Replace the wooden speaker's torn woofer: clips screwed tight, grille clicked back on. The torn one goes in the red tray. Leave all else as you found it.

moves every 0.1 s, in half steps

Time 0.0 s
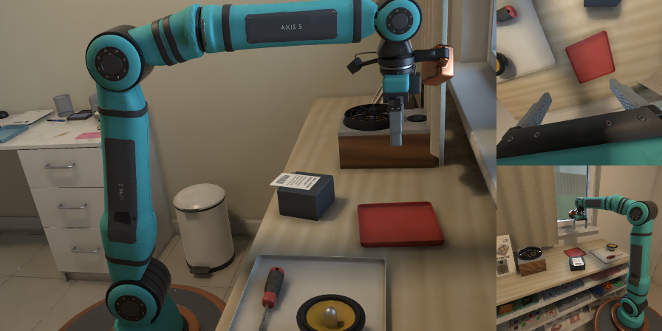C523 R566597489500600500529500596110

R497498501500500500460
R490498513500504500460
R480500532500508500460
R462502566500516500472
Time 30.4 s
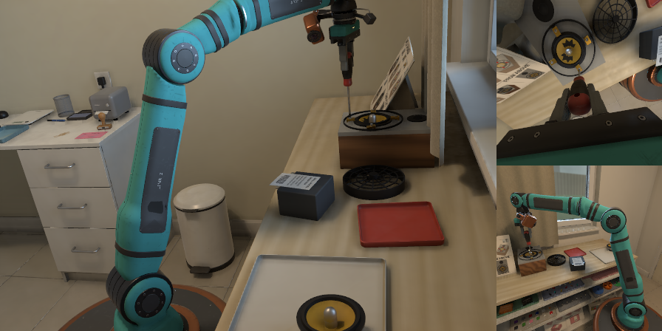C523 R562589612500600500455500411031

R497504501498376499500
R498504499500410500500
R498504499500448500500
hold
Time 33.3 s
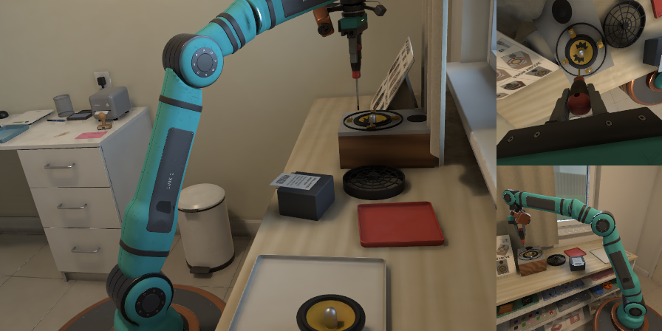C523 R571586619500600499445499416031

R547496522501630498500
R546496521501630498500
R541496518501630498500
R535498515501630498500
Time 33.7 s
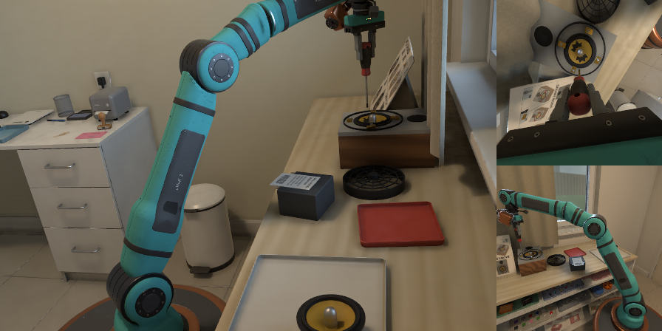C523 R579586623500600499403499474031

R526502511501630498500
R516506508501622498500
R508510505500588500500
R502510501500550500500
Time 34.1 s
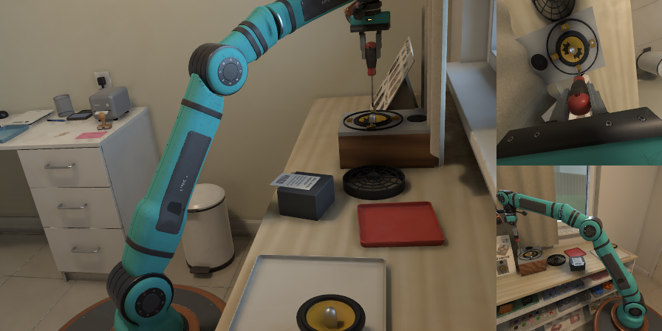C523 R582587625500600500406500535031

R498508499
R497506498
R497506498
R498508499501494498500
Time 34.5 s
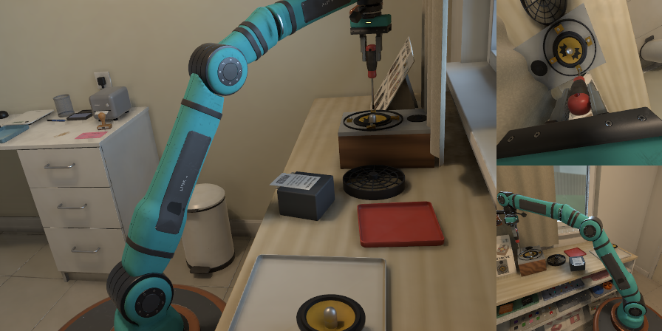C523 R583589625500600500412500548031

R497506498500460500500
R498506499500420500500
R498506499500388500500
R498504499500374500500
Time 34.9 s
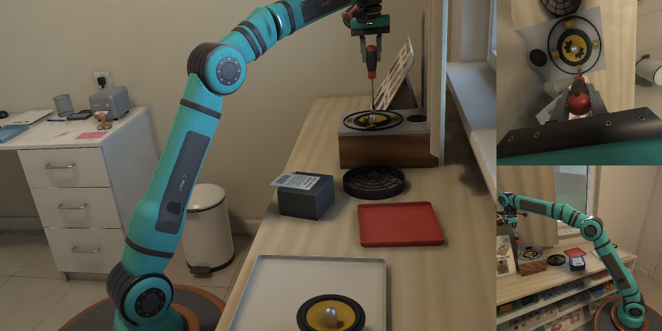C523 R583589625500600500401500516031

R498504499500370500500
R498504499500368500500
R498504499499368502500
R498504499500368500500
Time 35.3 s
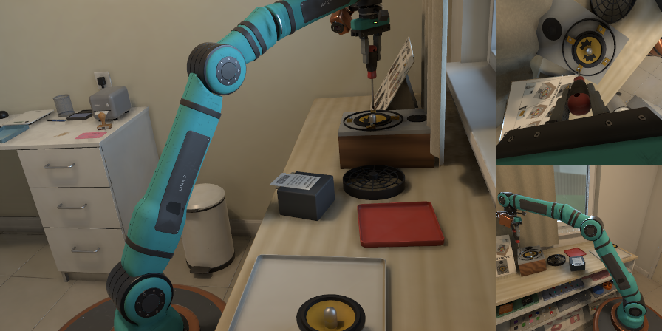C523 R583589625500600500415500447031

R498504499498370499500
R498504499498370499500
R497504501498370499500
R498504499498376499500
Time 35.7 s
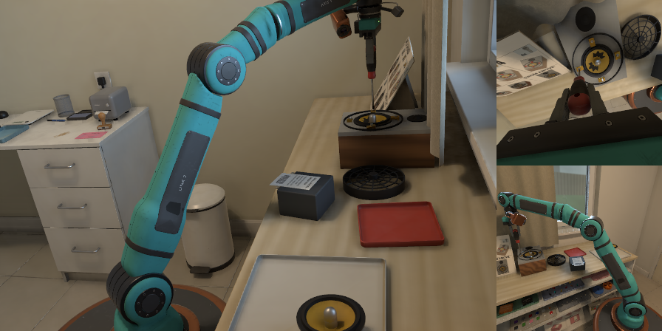C523 R583589625500600500472500404031

R498504499500408500500
hold
hold
hold
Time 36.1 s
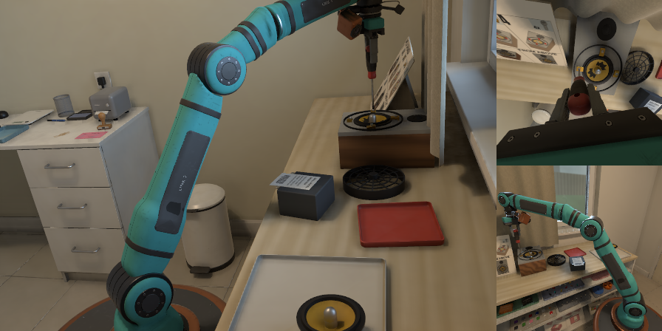C523 R583589625500600500511500401031

hold
hold
R498492499
R496484500
R483482494
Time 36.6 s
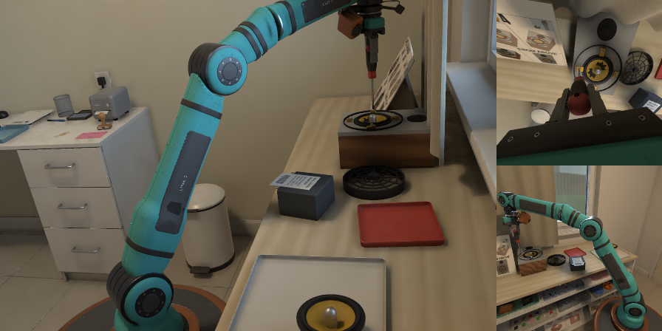C523 R583589625500600500511500401031

R470488488
R468502487
R476516490
R490516494
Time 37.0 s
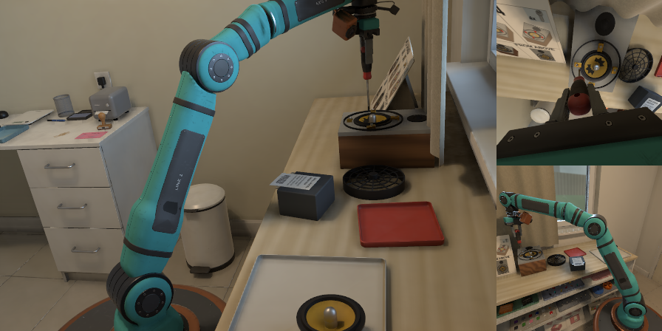C523 R579589623500600500511500401031

R503510495
R513502494
R519498493
R521496492
